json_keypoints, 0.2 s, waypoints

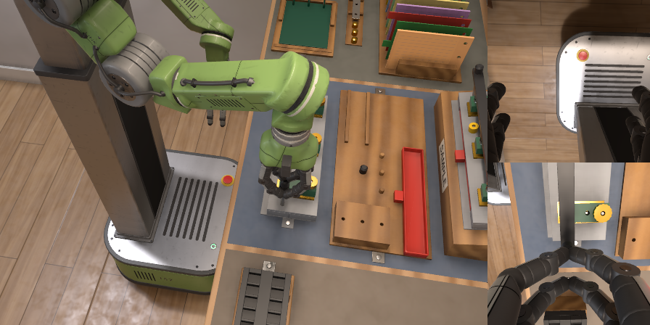R 350 -290 954, 1 0 -100, 100 0 1, 0, tips 18 -5 146, 18 7 147, -18 5 147, -18 -6 147. L 126 180 603, 0 0 -100, 0 -100 0, 126, tips 18 74 147, 18 -74 147, -18 -74 147, -18 74 147. Base. Camera 357 -750 1692, -10 55 -83, 99 17 -1
{"right": {"points": [349.2, -289.8, 1073.9, 340.0, -290.2, 953.8, 360.0, -290.1, 953.9], "thumb": [18.2, -5.4, 146.4], "index": [18.4, 6.9, 146.6], "middle": [-18.4, 5.1, 147.0], "ring": [-18.4, -5.9, 147.0]}, "left": {"points": [125.8, 179.6, 722.6, 125.9, 106.5, 602.6, 125.8, 252.6, 602.6], "thumb": [18.4, 74.0, 146.6], "index": [18.4, -74.1, 146.5], "middle": [-18.4, -74.1, 146.5], "ring": [-18.4, 74.1, 146.5]}, "base": [0.0, 0.0, 0.000]}

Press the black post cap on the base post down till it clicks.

{"right": {"points": [347.4, -287.9, 1059.9, 337.7, -288.5, 939.8, 357.7, -288.5, 939.9], "thumb": [18.2, 0.3, 143.8], "index": [18.4, -2.5, 142.3], "middle": [-18.4, -4.0, 142.6], "ring": [-18.4, 3.5, 142.5]}, "left": {"points": [126.2, 179.4, 722.5, 126.2, 106.4, 602.5, 126.1, 252.5, 602.6]}, "base": [-0.1, 0.0, 0.000]}
